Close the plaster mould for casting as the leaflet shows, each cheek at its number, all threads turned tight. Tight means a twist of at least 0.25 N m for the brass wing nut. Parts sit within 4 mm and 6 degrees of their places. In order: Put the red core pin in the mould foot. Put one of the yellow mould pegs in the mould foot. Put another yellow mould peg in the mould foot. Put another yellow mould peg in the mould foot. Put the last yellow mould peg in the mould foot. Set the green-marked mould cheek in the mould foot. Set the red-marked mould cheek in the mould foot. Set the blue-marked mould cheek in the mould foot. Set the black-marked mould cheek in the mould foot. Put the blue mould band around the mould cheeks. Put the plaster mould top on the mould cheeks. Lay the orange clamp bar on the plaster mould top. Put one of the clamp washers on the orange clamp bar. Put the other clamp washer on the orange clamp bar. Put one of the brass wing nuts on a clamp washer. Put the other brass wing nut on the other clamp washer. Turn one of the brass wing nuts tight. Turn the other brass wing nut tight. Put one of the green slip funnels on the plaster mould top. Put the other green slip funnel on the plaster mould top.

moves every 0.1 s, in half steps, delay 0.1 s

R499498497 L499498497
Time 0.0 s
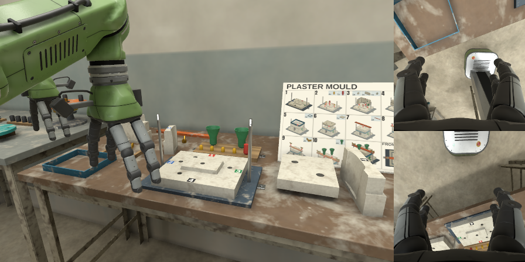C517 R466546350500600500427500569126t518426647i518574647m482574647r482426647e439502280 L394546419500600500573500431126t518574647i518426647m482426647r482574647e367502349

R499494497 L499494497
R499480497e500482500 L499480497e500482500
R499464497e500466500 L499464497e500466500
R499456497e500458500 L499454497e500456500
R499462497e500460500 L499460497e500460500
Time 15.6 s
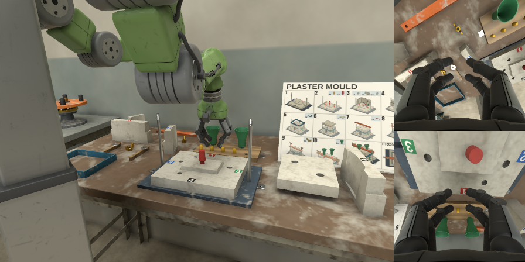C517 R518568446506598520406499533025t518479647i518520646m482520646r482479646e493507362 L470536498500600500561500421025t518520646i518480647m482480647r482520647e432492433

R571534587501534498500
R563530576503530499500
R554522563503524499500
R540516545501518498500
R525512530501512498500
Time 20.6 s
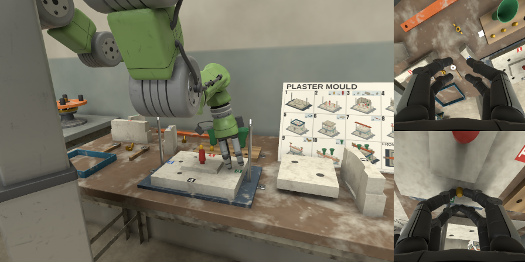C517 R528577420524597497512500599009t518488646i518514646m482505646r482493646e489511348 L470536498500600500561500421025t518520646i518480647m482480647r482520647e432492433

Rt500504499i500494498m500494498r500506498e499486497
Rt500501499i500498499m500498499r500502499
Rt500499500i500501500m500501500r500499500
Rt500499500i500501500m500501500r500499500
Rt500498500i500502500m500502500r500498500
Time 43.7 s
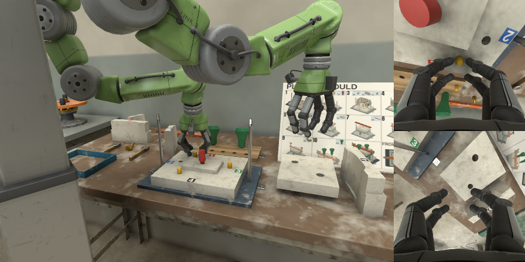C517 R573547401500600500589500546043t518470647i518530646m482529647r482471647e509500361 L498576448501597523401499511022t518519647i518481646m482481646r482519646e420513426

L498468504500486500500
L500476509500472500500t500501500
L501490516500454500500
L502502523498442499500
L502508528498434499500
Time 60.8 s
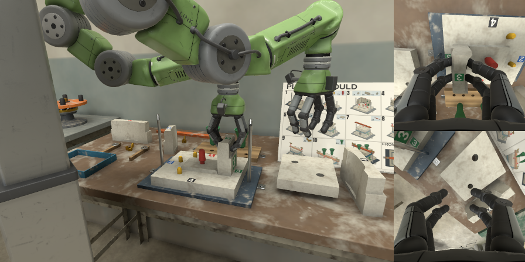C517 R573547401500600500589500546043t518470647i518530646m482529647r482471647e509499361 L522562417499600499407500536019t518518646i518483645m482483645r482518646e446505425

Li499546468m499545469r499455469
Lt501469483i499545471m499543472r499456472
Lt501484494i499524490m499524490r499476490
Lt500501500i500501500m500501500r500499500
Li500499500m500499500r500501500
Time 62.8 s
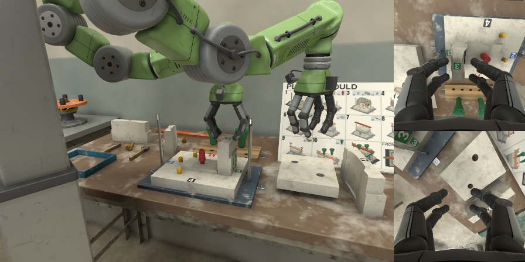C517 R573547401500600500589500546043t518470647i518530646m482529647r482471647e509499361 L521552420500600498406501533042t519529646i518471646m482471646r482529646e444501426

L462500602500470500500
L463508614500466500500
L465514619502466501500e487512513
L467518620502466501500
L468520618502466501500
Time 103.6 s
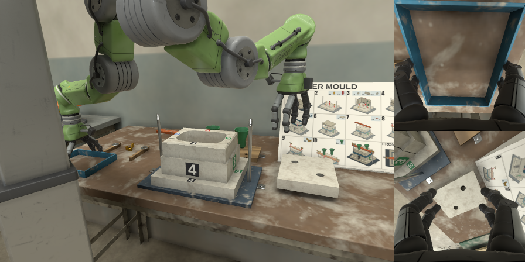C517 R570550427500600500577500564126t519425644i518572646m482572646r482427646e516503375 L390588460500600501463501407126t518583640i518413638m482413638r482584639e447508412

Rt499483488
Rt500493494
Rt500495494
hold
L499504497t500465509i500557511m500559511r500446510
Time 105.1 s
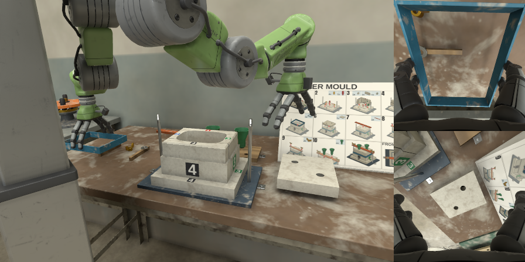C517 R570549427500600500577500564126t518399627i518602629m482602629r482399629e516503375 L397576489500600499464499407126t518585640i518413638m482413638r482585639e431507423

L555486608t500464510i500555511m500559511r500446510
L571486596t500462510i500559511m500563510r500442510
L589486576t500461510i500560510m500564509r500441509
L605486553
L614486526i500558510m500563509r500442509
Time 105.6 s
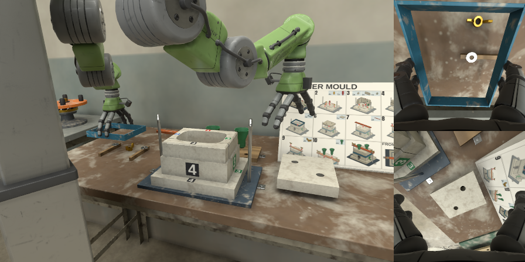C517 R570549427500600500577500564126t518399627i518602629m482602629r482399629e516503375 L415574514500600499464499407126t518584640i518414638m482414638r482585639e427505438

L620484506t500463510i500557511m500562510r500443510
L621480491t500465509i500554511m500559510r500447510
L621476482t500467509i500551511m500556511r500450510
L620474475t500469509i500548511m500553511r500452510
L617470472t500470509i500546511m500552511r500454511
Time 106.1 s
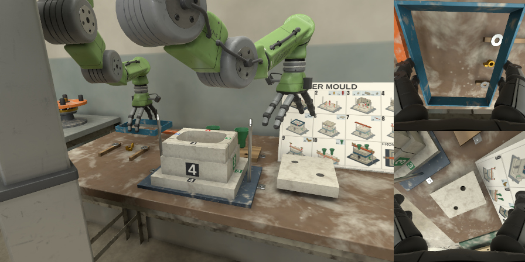C517 R570549427500600500577500564126t518399627i518602629m482602629r482399629e516503374 L446570514499600500464500407126t518584640i518413638m482413638r482585639e432503438

L615468466t500471509i500545512m500550512r500455511
L614466461i500544512r500456511
L610464455i500543512m500549512r500457511
L608460449t500472509
L603458442498500499500i500542512m500548512r500458511
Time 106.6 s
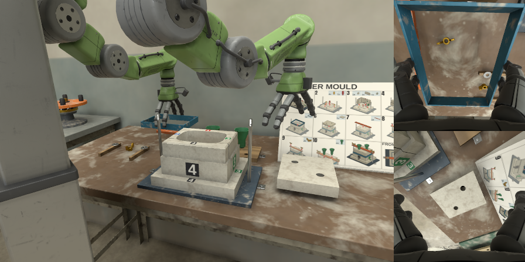C517 R570550427500600500577500564126t518399627i518602629m482602629r482399629e516503375 L476563504500600500464500407126t518584640i518413638m482413638r482585639e436499438

R499498497 L599454436
L592454428t500471509i500543512m500550512r500457511
L585454420t500468509i500548511m500555511r500452510
L571458408t500465509i500552511m500559510r500448510
L556462396t500463510i500554511m500562510r500445510
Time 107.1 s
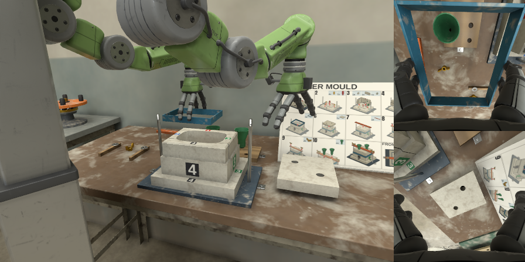C517 R570550427500600500577500564126t518399627i518602629m482602629r482399629e516503375 L501553486499600500464500407126t518584640i518413638m482413638r482585639e441493436

L541470386t500462510i500557511m500564510r500443510
L526476381
L510484377t500463510i500554511m500561510r500445510
L497490376t500466509i500551511m500558510r500449510
L488498377t500467509i500548511m500555511r500451510
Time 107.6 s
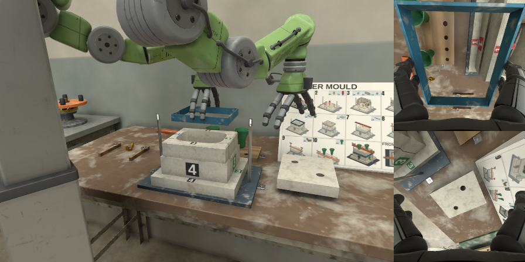C517 R570549427500600500577500564126t518399627i518602629m482602629r482399629e516503375 L508548456500600500464500407126t518584640i518413638m482414638r482585639e434490429

L484502380t500469509i500546511m500554511r500453510
L481506394i500545511m500553511r500454511
L482508411t500470509i500544511m500552511r500455511
L484508434t500471509i500543512m500551512r500456511
L488506456
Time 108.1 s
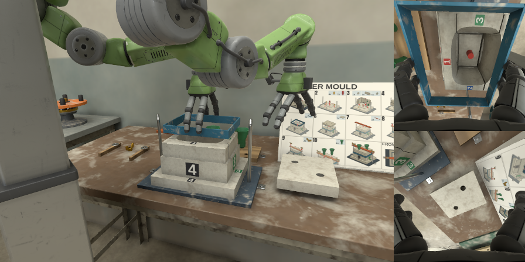C517 R570549427500600500577500564126t518399627i518602629m482602629r482399629e516503375 L504550429500600500464500407126t518584640i518413638m482413638r482585639e427490427

L493502479
Li500542512m500550512r500457511
L499496497500500500500
hold
hold
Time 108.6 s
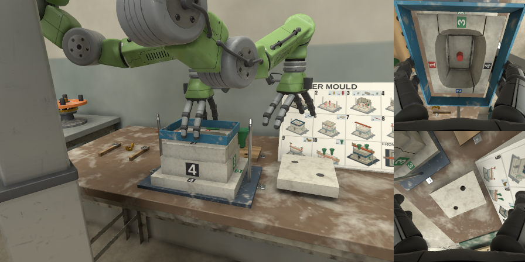C517 R570549427500600500577500564126t518399627i518602629m482602629r482399629e516503375 L503551425500600500464500407126t518584640i518413638m482413638r482585639e426490427

L497502496501502498500
Re502498501 L496508496500502496500m500551512e493518501
Re502496501 L496514496e493524501
L496516498
L498520499
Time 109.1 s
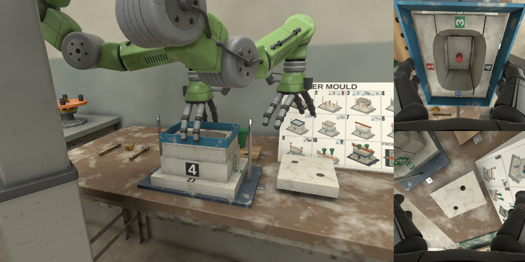C517 R570549427500600500577500564126t518399627i518602629m482602629r482399629e516503375 L503554424502600500463500407126t518584640i518413638m482413638r482585639e425494427

L498526499
L498528499t500470509i500542511m500552511r500456511
L498528499
L498524499
L498520499t500467510i500548512m500558511r500451511
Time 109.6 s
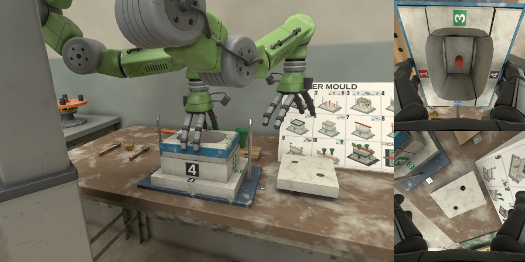C517 R570549427500600500577500564126t518399627i518602629m482602629r482399629e516503375 L503562424501600499463500407126t518584640i518413638m482413638r482585639e425497427

L498510499t500465509i500549511m500560510r500449510
L498502499t500466510i500548512m500558511r500450511
Lt500467510i500546512m500557511r500452511
Lt500465509i500549511m500559510r500449510
L498504499t500474509i500536511m500545512r500462511
Lt500492504i500512506m500514507r500488506
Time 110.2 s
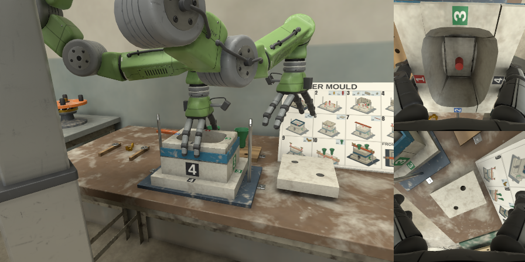C517 R570549427500600500577500564126t518399627i518602629m482602629r482399629e516503375 L503564424502600500463500407126t518584640i518413638m482413638r482585639e425497427

Lt500501500i500499500m500499500r500501500
Lt500501499i500499499m500499499r500501499
Lt500501499i500499499m500499499r500501499
Lt500501499i500499499m500499499r500501499
L498500499t500506495i500494497m500495497r500505497
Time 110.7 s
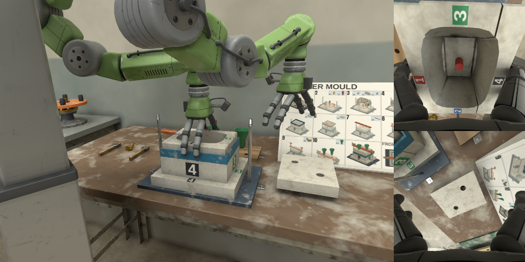C517 R570549427500600500577500564126t518399627i518602629m482602629r482399629e516503375 L503564424502600500463500407126t518588638i518410636m482410636r482589637e425498427

Lt500510491i500490493m500490493r500511493
Lt500508494i500493495m500492495
Lt500503498i500498499m500497499r500504498
R499500497500498500500t500503502i500497502m500497502r500503502 L498496499i500501501m500501501r500499501
R500504496500490500500t500505505i500494504m500494504r500506504 L498484499i500501501m500502501
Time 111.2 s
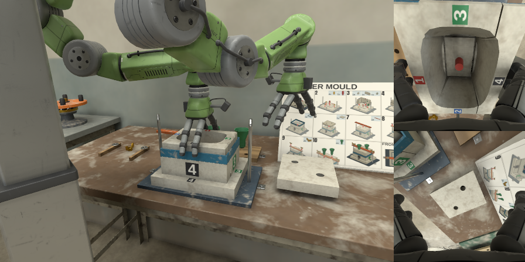C517 R570550427500600500577500564126t518400628i518602629m482601629r482399630e516503375 L503564424502600500463500407126t518596631i518403632m482402632r482598632e425497427

R503510495500478500500t500505505 L499468502
R504516491500464500500t500505504i500495503m500494503r500506503 L497456514502494501500r500499500
R506520487500452500500t500504503i500496503m500496503r500504503 L495452536502488501500
R507524486500442500500t500513507i500483510m500482510r500518510 L495460569500482500500
R510528485500436500500t500501501i500499501m500498502r500502502 L497476599499478502500
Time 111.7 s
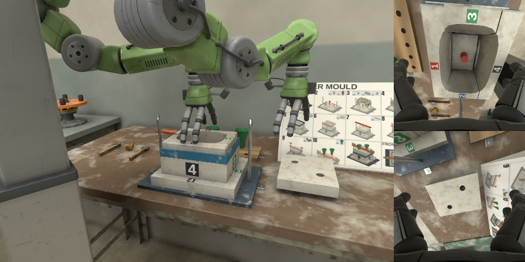C517 R572554424500600500549500587126t518410635i518591636m482590636r482410637e516503373 L503554432502600500470500405126t518596631i518404633m482404633r482595633e424494427

R510530485500432500500t500507504i500486506m500487506r500513506 L499490618501474503500
R510530485501432498500t500494497i500506496m500508495r500492495 L500496625502472501500
R510528485501432498500m500507495 L500496630502472501500
R510528485500432500500 L500494630502472501500
R511528483500432500500 L498494629502472501500
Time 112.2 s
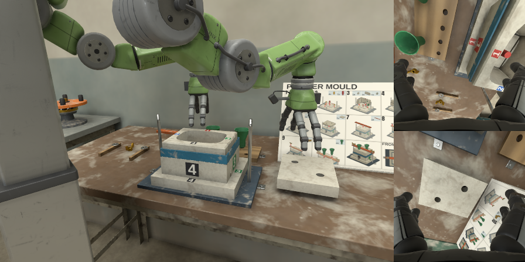C517 R575562421500600500489500599126t518407634i518592635m482592635r482408635e516505371 L503552465500600499494499400126t518596631i518404633m482404633r482595633e434493430

R511528483500432500500i500501499 L495496625502472501500
R510530485500432500500 L490496614504476502500
R510530485500432500500 L487496597504480502500
R510528485500434500500 L486498572503484499500
R508526484501436498500 L490500546503488499500
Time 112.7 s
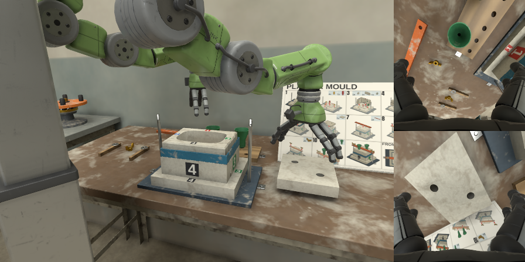C517 R578571417499600500433500574126t518407634i518593634m482593634r482407635e517505370 L501552492500600499515499401126t518596631i518404633m482404632r482595633e444492441

R507524486501440498500 L494500521
R507520486500450500500
R505514489500464500500
R504510493500476500500
R500506496501486498500
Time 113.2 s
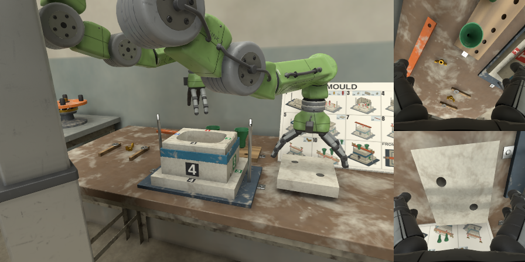C517 R580576414499600500409500542126t518407634i518593634m482593634r482407635e518506369 L500552495500600500517500402126t518596631i518404633m482404632r482595633e444493442

hold
hold
hold
hold
R498516499497502501500
R498532499t500505503i500498501m500497502r500502500
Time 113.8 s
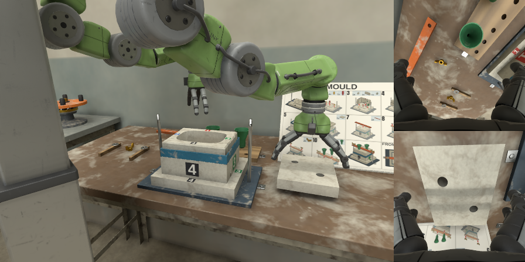C517 R580576414500600500408500540126t518407634i518593634m482593634r482407635e518506369 L500552495500600500517500402126t518596631i518404633m482404632r482595633e444493442

R498538499t500510507i500492505m500491506r500507504
R498532499t500513509i500489508m500488509r500511508
R496520498t500511507i500488508m500489508r500511508
Rt500510506i500488507m500489507r500511507
Rt500499499i500498501m500497502r500501501
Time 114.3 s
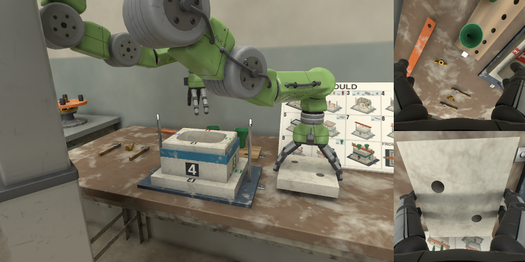C517 R580584414500600499408500540126t518418642i518584641m482584641r482417641e518508370 L500552495500600500517500402126t518596631i518404633m482404632r482595633e444493442

Rt500512504i500478508m500476508r500521507
Rt500529508i500455510m500452510r500545510
Rt500542508i500437506m500436506r500563506 Lt500497503i500503502m500503502r500498502
Rm500437506 Lt500490508i500510507m500510507r500491507
Lt500483512i500517511m500517511r500483511
Lt500482512i500519512m500519512r500481512
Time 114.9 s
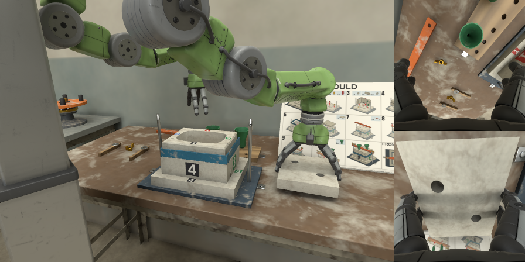C517 R580584414500600499408500540126t518420642i518580642m482580642r482420642e519508370 L500552495500600500517500402126t518589637i518409637m482409637r482590637e444493442

Ri500440506 Li500514508
Lr500493504
Li500503501
hold
R498498499
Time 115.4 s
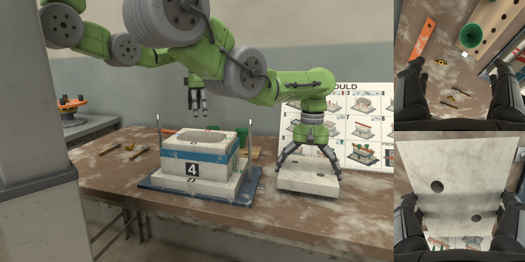C517 R580584414500600499408500540126t518420642i518580642m482580642r482420642e519508370 L500552495500600500517500402126t518574647i518426647m482426647r482575647e444493442

R498486499
R498468499
R496440503501506498500
R490414511501512498500 Lt500497500i500503500m500503500r500497500
R476390521501524498500 Lt500492500i500509500m500508500r500491500
R465376534501538498500 Lt500489500i500512500m500511500r500489500
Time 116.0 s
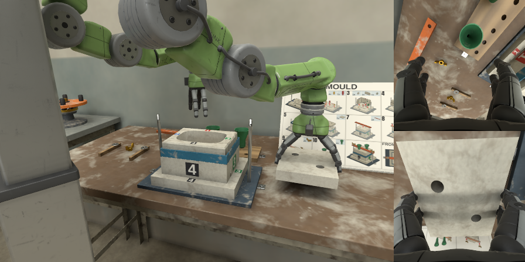C517 R578573415499600499411500546126t518420642i518580642m482580643r482420642e516505369 L501552495500600500517500402126t518572647i518428647m482428647r482572647e444493442

R455374545501548498500t500542508i500441506m500439506r500560506 Lt500490500i500511500m500511500r500489500
R448380550500550500500 Lt500492500i500511500m500511500r500489500
R447382552502548501500 Lt500494500i500511500m500511500r500489500
R445382551502544501500 Lt500495500i500511500m500511500r500489500
R437394545500542500500 Lt500494499i500511499m500511499r500489499
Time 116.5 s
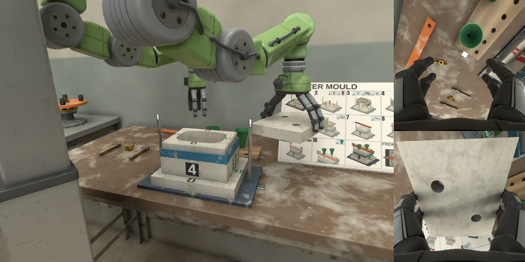C517 R566544427500600500437500578126t518420642i518580642m482580643r482420642e513497374 L500552495500600500517500402095t518557647i518447647m482446647r482554647e444493442

R426414537500542500500 Lt500493499i500511494m500511496r500489496
R404446526502546501500 L496498498t500492500i500512490m500512491r500488491
R388470518502548501500 Lt500491500i500513486m500513485r500487485
R376488511502550501500 Lt500491496i500509490m500510488r500490488
R372492510502552501500 Lt500491492i500503494m500503494r500497494
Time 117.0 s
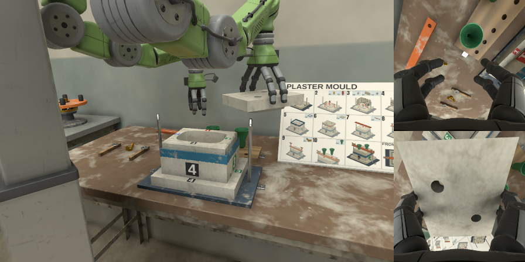C517 R543530435501600500474500597126t518420642i518580642m482580643r482420642e503495372 L500552495500600500517500402062t518545646i518467634m482467635r482533635e444493442

R370492504501552503500 Lt500491489i500502498m500502498r500498498
R377490496499550502500e459486466 Lt500490490i500499500m500499500r500501500e502502501
R392506479500546500500e465498453 Lt500489497i500509496m500510496r500490496
R410526461502542501500e471512443 Lt500504503i500501499m500501499r500499499
R431546450501536503500t500543508i500442506m500440506 Lt500503499i500499500
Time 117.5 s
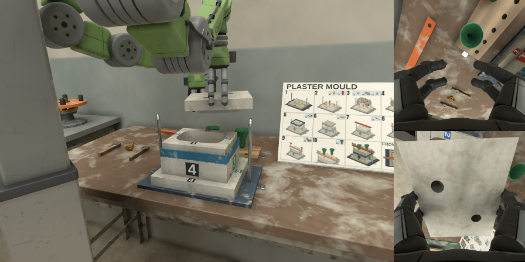C517 R512532433501600500519500598126t518420642i518580642m482580643r482420642e492497361 L500552495500600500517500402040t518529635i518473629m482473630r482527630e444493442

R451552451501528503500e484526438 Lt500500494
R471548463500516500500e489520454 Lt500491496i500510497m500510497r500490497e502498501
R487534478500508500500 Lt500500499i500499500m500499500r500501500
R496514491 Lt500496498i500503499m500503499r500497499
Lt500502499i500494502m500494502r500506502
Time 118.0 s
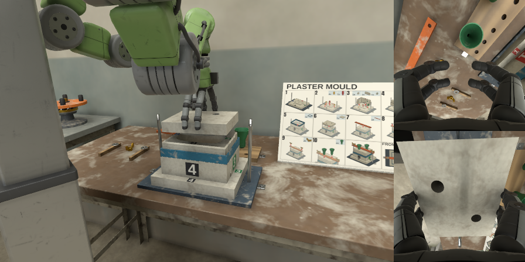C517 R503545424501600500537500593126t518420642i518580642m482580642r482420642e490503351 L500552495500600500517500402039t518530632i518474629m482474629r482526629e445493442

Lt500501499
hold
hold
Rt500544507i500443506r500559506
hold
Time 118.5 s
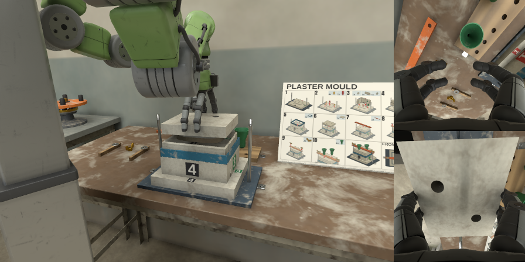C517 R503545424500600500537500593126t518420642i518580642m482580642r482420642e490503351 L500552495500600500517500402044t518530631i518470631m482470631r482530631e445493442

R497494496 L497498496
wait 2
R499492497 L499498497
hold
R498496499
R498504499501502503500
R498510499
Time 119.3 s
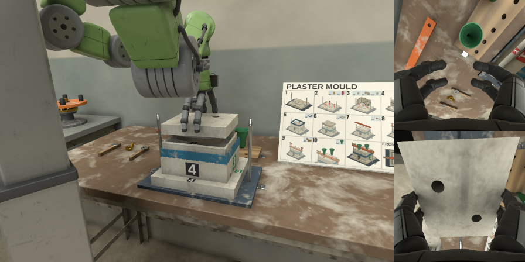C517 R503546424500600500537500593126t518421642i518580642m482581642r482421642e490504351 L500552495500600500517500402044t518530631i518470631m482470631r482530631e444493442

R498512499
R498514499502500501500t500544507r500557506
R497516496
R499512497
hold
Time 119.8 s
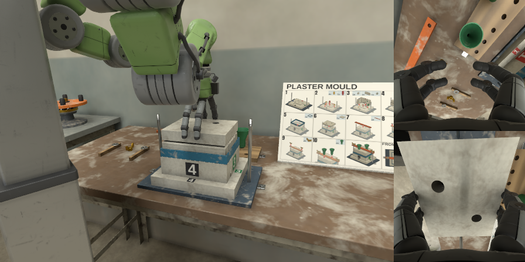C517 R503552424498600501538500593126t518421643i518580642m482581642r482421642e489507350 L500552495500600500517500402044t518530631i518470631m482470631r482530631e444493442

hold
hold
R499502497t500533508i500456509m500454509r500543508
Rt500511504i500486505m500485506r500514505 L499498497
Rt500499500i500501500m500501500r500499500
R499502497t500499500i500501499
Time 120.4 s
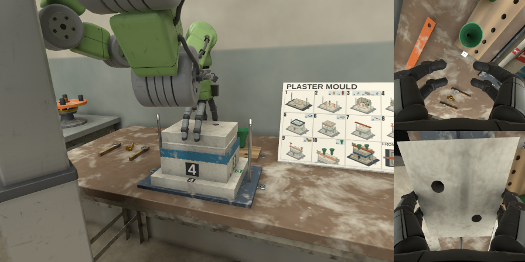C517 R503552424498600501538500593126t518419642i518582641m482583641r482419641e489507350 L500552495500600500517500402044t518530631i518470631m482470631r482530631e444493442

Rt500499500i500501499m500501499r500499499
Rt500499500i500501499m500501499r500500499
Rt500496497i500505496m500504496r500495496
Rt500488490i500514491m500512491r500486491
Rt500491493m500511493r500486492
Rt500496497i500506496m500506496r500493496
